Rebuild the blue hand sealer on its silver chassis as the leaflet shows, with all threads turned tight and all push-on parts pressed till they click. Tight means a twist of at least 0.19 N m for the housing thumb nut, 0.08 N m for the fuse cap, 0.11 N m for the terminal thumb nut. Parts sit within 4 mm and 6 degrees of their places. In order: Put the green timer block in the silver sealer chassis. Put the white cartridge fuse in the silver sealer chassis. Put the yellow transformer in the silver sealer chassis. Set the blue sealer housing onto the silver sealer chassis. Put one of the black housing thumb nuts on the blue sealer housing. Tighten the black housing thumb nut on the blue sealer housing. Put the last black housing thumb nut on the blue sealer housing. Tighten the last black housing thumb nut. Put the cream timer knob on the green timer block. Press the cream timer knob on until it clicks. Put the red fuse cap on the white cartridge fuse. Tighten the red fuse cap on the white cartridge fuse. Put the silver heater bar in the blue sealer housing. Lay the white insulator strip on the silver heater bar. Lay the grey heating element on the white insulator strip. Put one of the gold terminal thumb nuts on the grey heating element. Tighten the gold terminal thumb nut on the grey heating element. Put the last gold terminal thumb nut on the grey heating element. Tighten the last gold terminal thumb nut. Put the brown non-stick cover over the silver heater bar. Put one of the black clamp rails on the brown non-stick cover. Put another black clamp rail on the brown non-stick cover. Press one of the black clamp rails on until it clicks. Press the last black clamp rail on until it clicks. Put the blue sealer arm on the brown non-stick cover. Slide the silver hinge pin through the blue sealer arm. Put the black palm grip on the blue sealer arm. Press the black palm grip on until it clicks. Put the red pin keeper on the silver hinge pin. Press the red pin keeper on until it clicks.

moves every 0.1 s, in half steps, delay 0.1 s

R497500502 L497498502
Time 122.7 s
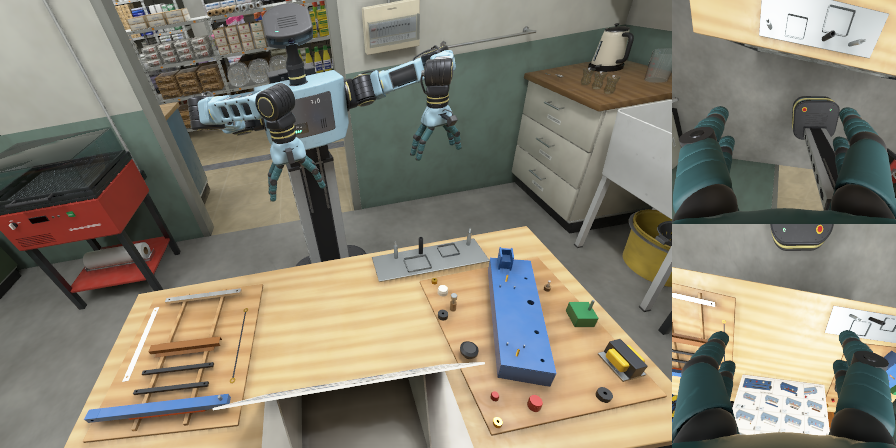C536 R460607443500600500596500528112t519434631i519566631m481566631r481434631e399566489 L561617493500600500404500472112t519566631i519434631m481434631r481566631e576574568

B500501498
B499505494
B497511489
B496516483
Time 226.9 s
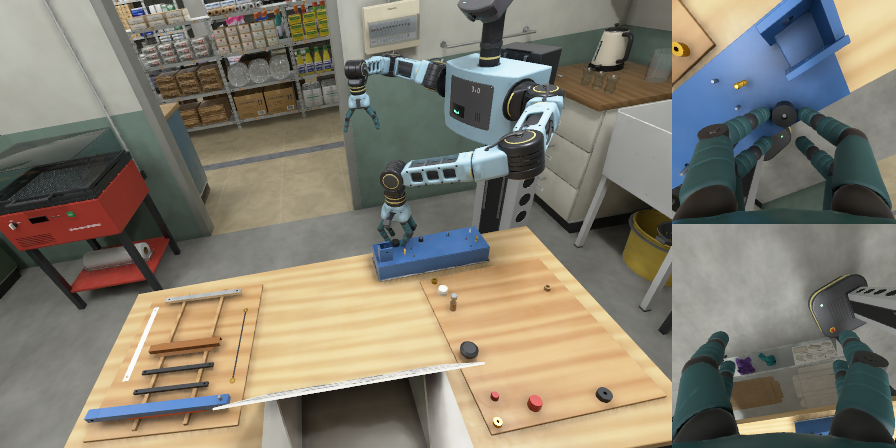C536 R508630593501600500599499489112t519434631i519566631m481566631r481434631e549590656 L525670456500600500406500534028t519522631i519478631m481479631r481522631e595597432

L484498499500388500500m500499500
L492500499498434501500
hold
hold
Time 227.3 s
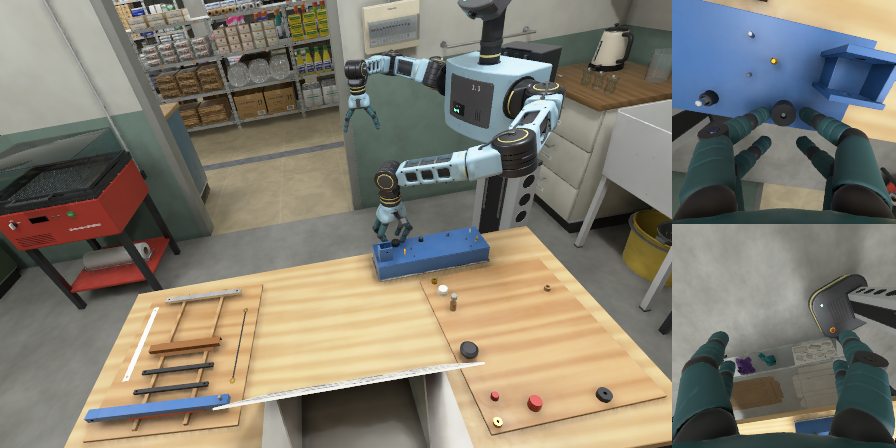C536 R508631593501600500599499489112t519434631i519566631m481566631r481434631e549589656 L521670456500600500405500468029t519523631i519478631m481478631r481522631e593597434

hold
L503498500
Lt500495500i500504500m500504500r500496500
L504498502503500500500
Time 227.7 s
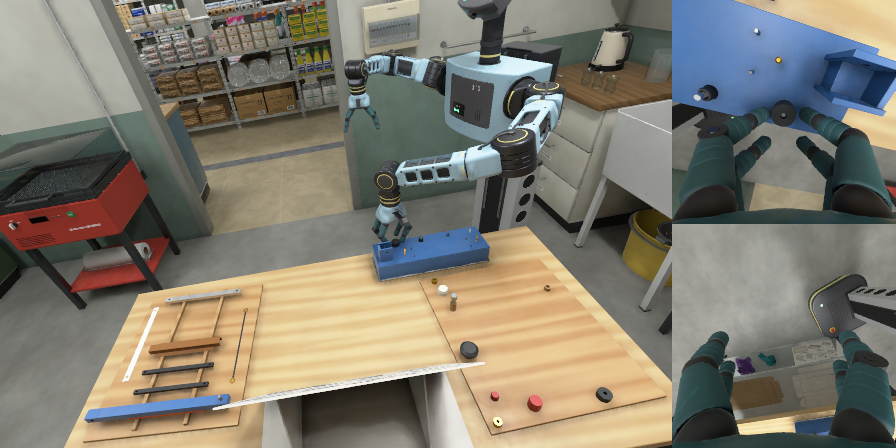C536 R508631593501600500599499489112t519434631i519566631m481566631r481434631e549589656 L521670456500600499407500464029t519523631i519478631m481478631r481522631e592597434

L507498502503508500500t500499500i500501500m500501500r500499500
L512498503503550500500t500497499i500507498m500506498r500493498
L520498503503598500500t500493497i500513496m500512496r500487496
L524498499500638500500t500489496i500517494m500517494r500483494
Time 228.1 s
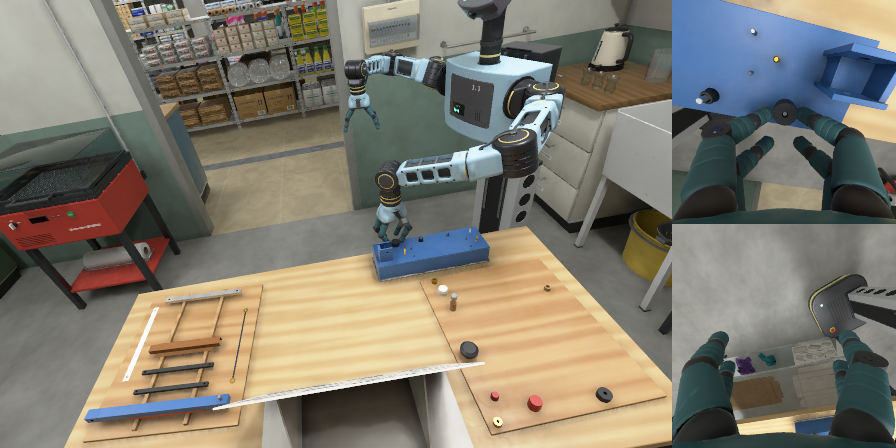C536 R508631593501600500599499489112t519434631i519566631m481566631r481434631e549589656 L522670457500600501403500475021t519519631i519482630m481483630r481517630e593597433

L526498495500656500500m500512496
L526498491500662500500t500490497
L524498485500664500500t500492498i500513496m500502500r500498500
L518498481500666500500t500494499i500510497m500499501r500501501
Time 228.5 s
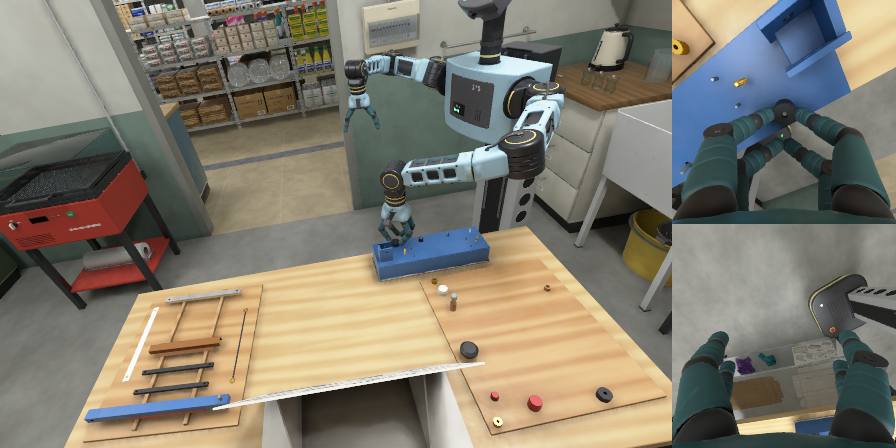C536 R508630593501600500599499489112t519434631i519566631m481566631r481434631e549589656 L526670456501600501415500553018t519517630i519483630m481493627r481506627e596597432

L514498479500658500500t500496499i500508497m500497501r500503501e510492493
L511500484500616500500t500497500i500506499m500495502r500505502
L506500491500568500500t500498500i500504499m500494502r500506502
Lt500499500i500503499m500495502r500505502
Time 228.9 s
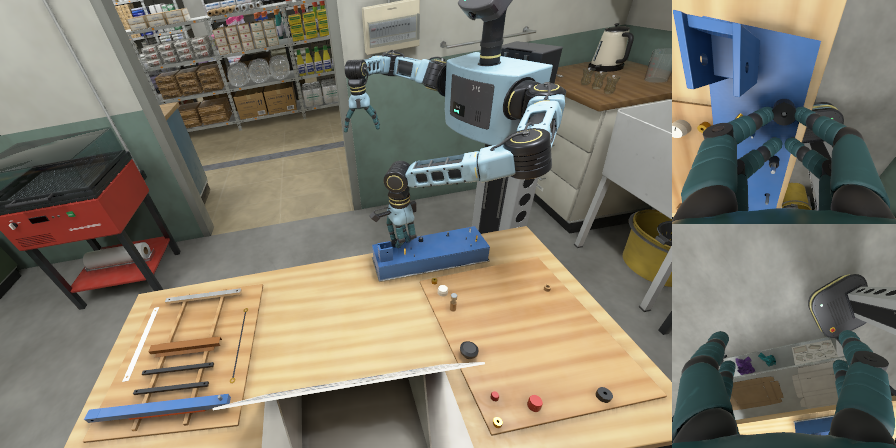C536 R508631592501600500599499489112t519434631i519566631m481566631r481434631e549590656 L528670453501600500477500597020t519518631i519482631m481490629r481510629e598596430

Lm500496501r500504501
Lt499500500i500503499m500497501r500503501
Lm500497501r500503501
Li500502500m500498501
L501498502500494500500t501500500i500501500m500501500r500499500
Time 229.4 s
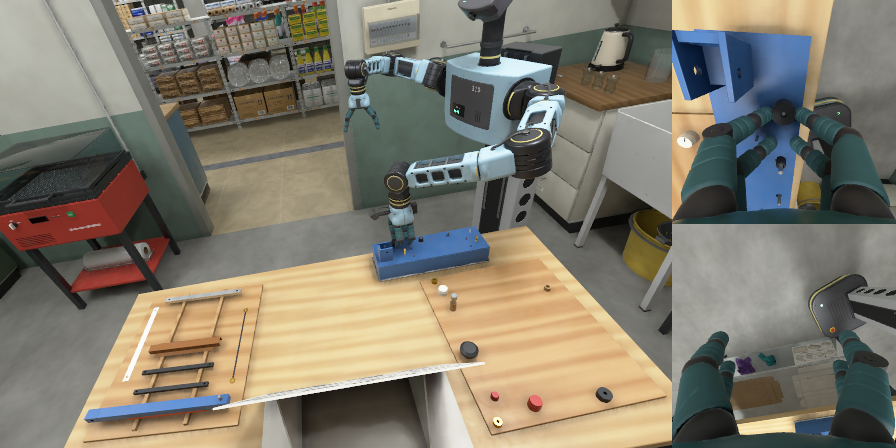C536 R508630592501600500599499489112t519434631i519566631m481566631r481434631e549590656 L528670453501600500484500599021t518518631i519481631m481484630r481515630e598596430

L502498503500482500500t501501500i500499500m500500499r500500499
L499498508500442500500t501503500i500497500m500498500r500502500
L495500514500398500500t500504500i500496500m500496500r500504500
L490500517500364500500
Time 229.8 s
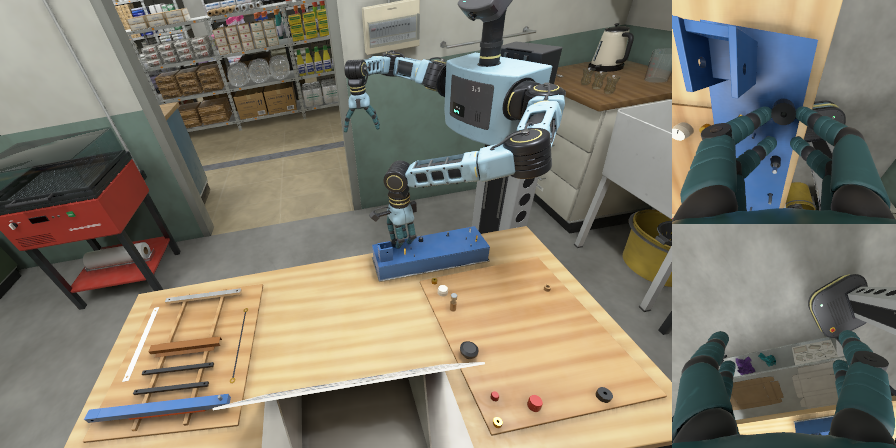C536 R508631593501600500599499489112t519434631i519566631m481566631r481434631e549590656 L528670454501600500469500595025t519520631i519479631m481484630r481516630e598596430

L486500518500348500500i500499500m500496500r500505500
L482500516500342500500
L481498512500340500500m500497501r500504501
L479498506498340501500e478498514
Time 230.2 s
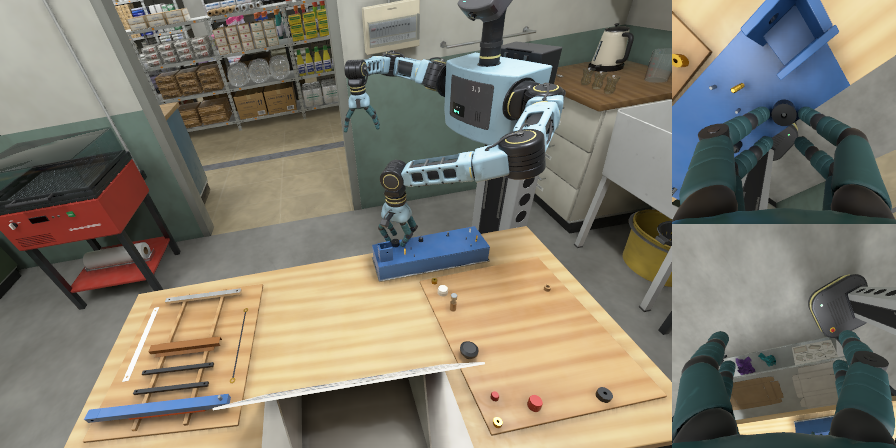C536 R508630593501600500599499489112t519434631i519566631m481566631r481434631e549590656 L525670456501600501410500544029t519522631i519477631m481479630r481521630e596597431

L478498501498348501500
L484498499498386501500m500499500
hold
hold
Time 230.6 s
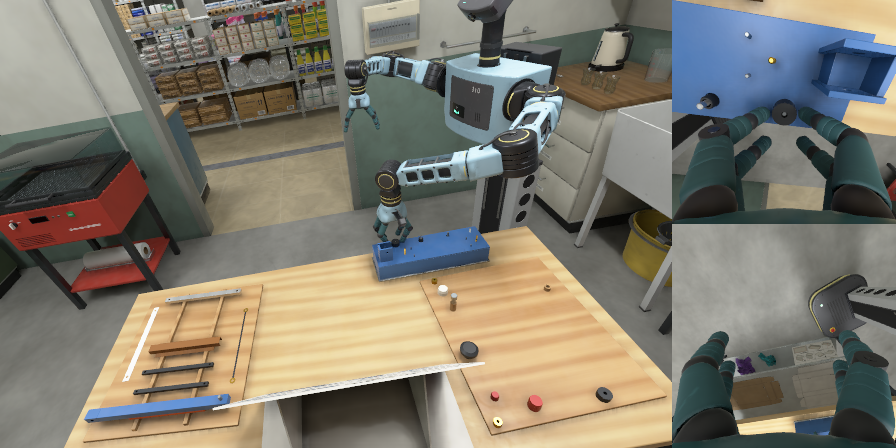C536 R508631593501600500599499489112t519434631i519566631m481566631r481434631e549590656 L522670457500600500404500471029t519523631i519478631m481478631r481522631e593597433

L502500499
hold
hold
Lt500495500i500505500m500505500r500496500
L504500499500508500500t500496499i500506498m500505499r500494498
